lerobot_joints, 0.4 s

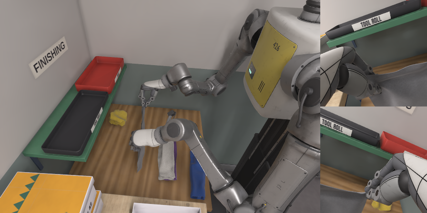R joints 9 16 -39 125 -15 -81 58, 542 -100 294, 25 20 -95, 96 -17 22, 0, tips 18 45 135, 26 54 136, 6 51 135, -11 51 131. L joints 8 24 -44 121 -12 -73 70, 540 105 248, 23 -27 -94, -97 -19 -18, 0, tips 17 -42 135, 27 -53 135, 6 -53 136, -11 -51 132. Torso joints 937. Base. Camera 437 574 885, 3 -75 -66, -100 -8 4
{"right_j1.pos": 8.9, "right_j2.pos": 15.6, "right_j3.pos": -39.3, "right_j4.pos": 124.7, "right_j5.pos": -15.3, "right_j6.pos": -81.2, "right_j7.pos": 57.7, "right_grip.pos": 0, "right_thumb_x.pos": 17.6, "right_thumb_y.pos": 45.2, "right_thumb_z.pos": 134.8, "right_index_x.pos": 26.1, "right_index_y.pos": 53.7, "right_index_z.pos": 135.6, "right_middle_x.pos": 6.3, "right_middle_y.pos": 50.8, "right_middle_z.pos": 134.6, "right_ring_x.pos": -11.0, "right_ring_y.pos": 51.4, "right_ring_z.pos": 131.4, "left_j1.pos": 8.4, "left_j2.pos": 23.6, "left_j3.pos": -43.7, "left_j4.pos": 120.8, "left_j5.pos": -12.2, "left_j6.pos": -72.6, "left_j7.pos": 70.0, "left_grip.pos": 0, "left_thumb_x.pos": 17.1, "left_thumb_y.pos": -42.4, "left_thumb_z.pos": 135.4, "left_index_x.pos": 27.3, "left_index_y.pos": -53.3, "left_index_z.pos": 135.5, "left_middle_x.pos": 6.0, "left_middle_y.pos": -53.1, "left_middle_z.pos": 135.9, "left_ring_x.pos": -11.1, "left_ring_y.pos": -51.4, "left_ring_z.pos": 131.7, "t1.pos": 937.2, "forward.pos": 0.0, "left.pos": 0.0, "turn_left.pos": 0.0}

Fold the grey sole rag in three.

{"right_j1.pos": 8.2, "right_j2.pos": 15.8, "right_j3.pos": -38.5, "right_j4.pos": 124.4, "right_j5.pos": -14.8, "right_j6.pos": -81.0, "right_j7.pos": 58.0, "right_grip.pos": 0, "right_thumb_x.pos": 19.5, "right_thumb_y.pos": 64.6, "right_thumb_z.pos": 127.1, "right_index_x.pos": 22.3, "right_index_y.pos": 42.1, "right_index_z.pos": 130.3, "right_middle_x.pos": 5.8, "right_middle_y.pos": 47.5, "right_middle_z.pos": 132.2, "right_ring_x.pos": -11.0, "right_ring_y.pos": 51.4, "right_ring_z.pos": 131.4, "left_j1.pos": 9.9, "left_j2.pos": 22.3, "left_j3.pos": -45.4, "left_j4.pos": 120.5, "left_j5.pos": -15.7, "left_j6.pos": -76.8, "left_j7.pos": 69.0, "left_grip.pos": 0, "left_thumb_x.pos": 20.1, "left_thumb_y.pos": -65.4, "left_thumb_z.pos": 127.4, "left_index_x.pos": 22.1, "left_index_y.pos": -42.4, "left_index_z.pos": 131.0, "left_middle_x.pos": 5.7, "left_middle_y.pos": -47.0, "left_middle_z.pos": 132.9, "left_ring_x.pos": -11.1, "left_ring_y.pos": -51.3, "left_ring_z.pos": 131.7, "t1.pos": 937.3, "forward.pos": 0.0, "left.pos": 0.0, "turn_left.pos": 0.0}
